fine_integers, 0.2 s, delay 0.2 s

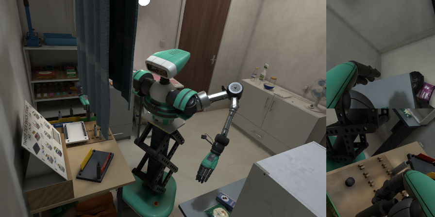R 265 -528 127, 1 -1 -100, -9 100 -1, 17, tips 15 29 124, 24 60 126, 6 62 125, -9 40 63, -21 39 57. L 171 482 151, -5 0 -100, -100 -1 5, 96, tips 15 12 123, 21 -106 124, 4 -106 125, -13 -107 122, -28 -104 102. Base. Camera 1067 786 1014, -71 -52 -47, -64 76 13
26523,-52813,12704,-1435,31324,-130,1735,1483,2869,12402,2415,6040,12599,643,6168,12500,-945,3974,6280,-2056,3875,5671,17135,48189,15115,22111,-21820,-469,9600,1508,1203,12307,2109,-10567,12423,399,-10621,12530,-1253,-10688,12155,-2813,-10438,10222,0,0,0

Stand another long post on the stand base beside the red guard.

26454,-52811,13378,-1460,31368,-109,266,1584,3869,12202,2315,5340,12399,633,5749,12376,-1037,3975,5788,-2047,3961,5269,17133,48191,15086,22108,-21823,-477,9600,1508,1202,12308,2109,-10567,12423,399,-10621,12530,-1253,-10690,12154,-2813,-10438,10222,1,4,0
